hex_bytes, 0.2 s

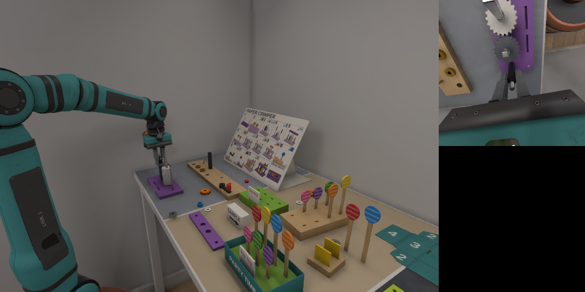R -275 394 1024, 0 100 0, -83 0 -56, 17. Base. Camera 1281, -1 31 95, 100 4 0

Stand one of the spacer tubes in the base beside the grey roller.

7F88028057E37FE800B5F800800800
